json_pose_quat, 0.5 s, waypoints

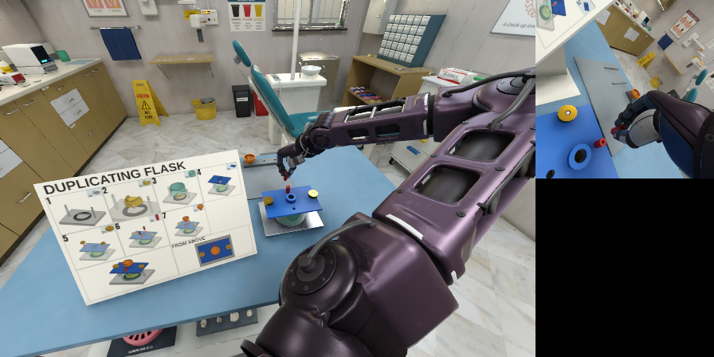R 293 -484 155, 1 -1 -100, 96 -26 1, 5, tips 13 30 104, 20 45 105, 5 49 105, -9 36 47, -18 35 43. Base. Head -57 41. Camera 95 -74 530, 41 -63 -66, -84 -54 0
{"arm": {"position": [0.293, -0.484, 0.155], "rotation": [0.007, 0.795, 0.606, -0.002], "gripper": 0.005, "thumb": [0.013, 0.030, 0.104], "index": [0.020, 0.045, 0.105], "middle": [0.005, 0.049, 0.105], "ring": [-0.009, 0.036, 0.047], "little": [-0.018, 0.035, 0.043]}, "base": [0.000, 0.000, 0.000], "head": [-0.999, 0.720]}

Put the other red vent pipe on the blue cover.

{"arm": {"position": [0.228, -0.428, 0.134], "rotation": [0.003, 0.737, 0.676, 0.000], "gripper": 0.000, "thumb": [0.014, 0.038, 0.102], "index": [0.019, 0.041, 0.104], "middle": [0.005, 0.044, 0.102]}}
